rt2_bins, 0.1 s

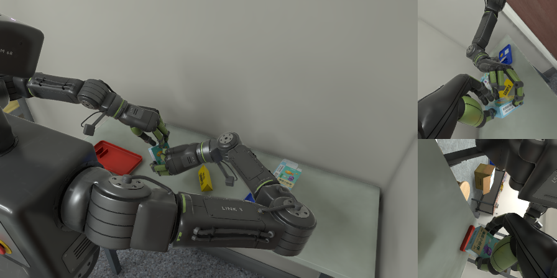R 389 -81 90, 36 80 -48, -91 41 0, 51, tips 15 14 124, 24 80 126, 6 80 126, -10 43 56, -22 42 51. L 398 -51 146, 28 -21 -94, -14 96 -26, 13, tips 15 -33 124, 24 -60 125, 6 -61 125, -10 -40 66, -22 -39 59. Base. Camera -195 -481 773, 70 31 -65, 42 -91 1

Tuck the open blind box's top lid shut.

0 128 128 128 128 128 128 159 128 128 128 128 128 128 128 128 128 128 128 128 128 128 128 129 129 129 132 130 127 223 128 128 128 128 128 128 128 128 128 128 128 128 128 128 128 128 128 128
